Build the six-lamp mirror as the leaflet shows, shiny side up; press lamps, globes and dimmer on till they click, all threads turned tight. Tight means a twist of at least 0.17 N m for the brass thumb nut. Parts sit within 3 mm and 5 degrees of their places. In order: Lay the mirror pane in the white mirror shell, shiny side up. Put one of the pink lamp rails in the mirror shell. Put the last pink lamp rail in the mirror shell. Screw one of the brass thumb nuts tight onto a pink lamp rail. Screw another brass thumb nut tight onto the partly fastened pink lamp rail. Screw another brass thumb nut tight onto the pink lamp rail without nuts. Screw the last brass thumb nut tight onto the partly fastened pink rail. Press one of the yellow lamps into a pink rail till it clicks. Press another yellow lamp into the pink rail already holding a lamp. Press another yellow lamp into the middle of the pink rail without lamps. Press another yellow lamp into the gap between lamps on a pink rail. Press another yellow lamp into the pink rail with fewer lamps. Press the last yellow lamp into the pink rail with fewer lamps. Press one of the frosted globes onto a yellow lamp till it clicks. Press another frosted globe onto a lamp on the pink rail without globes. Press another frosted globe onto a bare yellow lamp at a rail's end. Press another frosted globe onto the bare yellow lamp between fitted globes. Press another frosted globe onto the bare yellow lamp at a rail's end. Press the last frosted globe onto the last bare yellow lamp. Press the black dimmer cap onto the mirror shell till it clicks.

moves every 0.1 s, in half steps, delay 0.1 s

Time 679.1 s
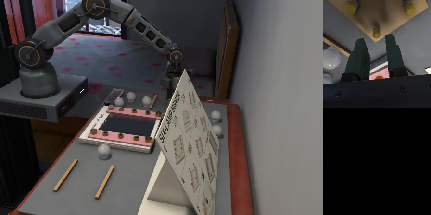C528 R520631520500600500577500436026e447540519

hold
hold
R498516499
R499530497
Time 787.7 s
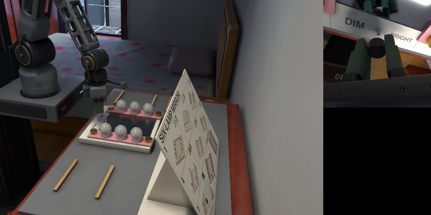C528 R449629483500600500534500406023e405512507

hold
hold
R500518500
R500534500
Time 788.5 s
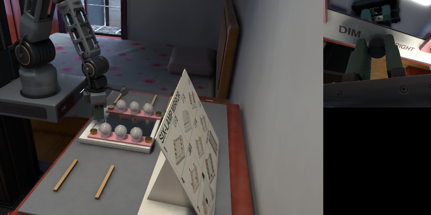C528 R449636483500600500534500406023e410515504

R500508500
hold
hold
R500508500
R500516500
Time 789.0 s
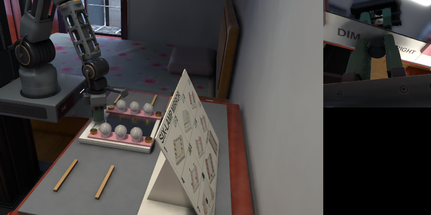C528 R449637483500600500534500406023e412515503

R500516500
R498516499
hold
hold
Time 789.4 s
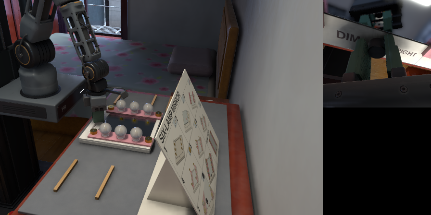C528 R449639483500600500535500406023e413516502

R498510499
R498504499
R498500499
R500496500
hold
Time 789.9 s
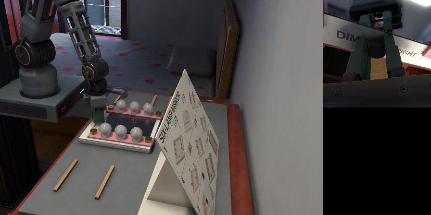C528 R449639483500600500535500406023e412516503

R498494499
hold
hold
R498498499500500500510
R498500499500500500509
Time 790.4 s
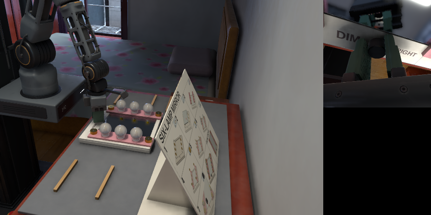C528 R449639483500600500535500406023e412516503

hold
R500500500
hold
hold
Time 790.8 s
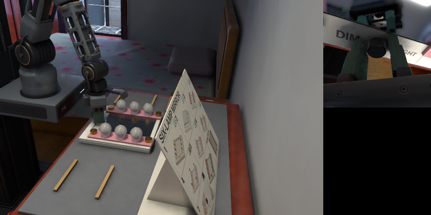C528 R449639483500600500534500406032e412516503

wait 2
R500484500
R497466501500500500528
R490448505
R479434511
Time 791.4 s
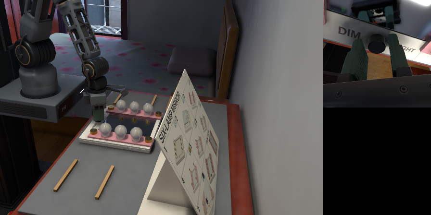C528 R449634483500600500535500406033e406513506

R472418515
R468412518
R472424515
R478444512
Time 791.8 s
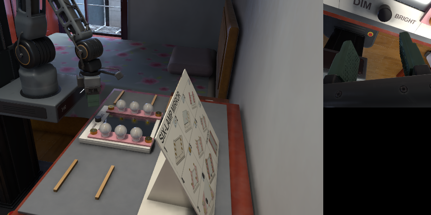C528 R443617486500600499535499406060e387509516

R487470506
hold
R500500500
hold
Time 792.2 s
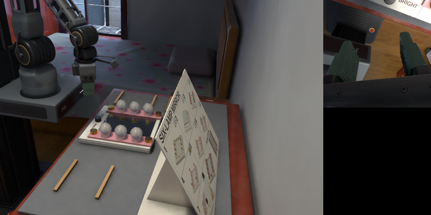C528 R440611487500600500535500406060e382509518

hold
R500500500
hold
hold
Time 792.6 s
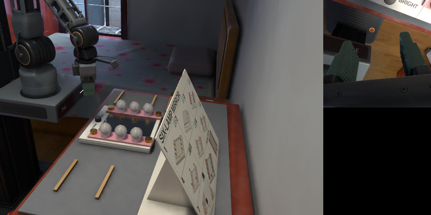C528 R440611487500600500535500406060e382508518

hold
hold
hold
hold
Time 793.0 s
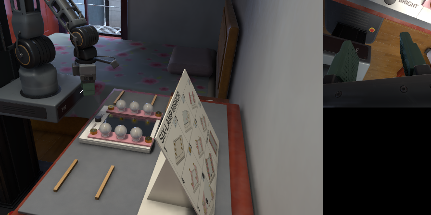C528 R440611487500600500535500406060e382508518

done
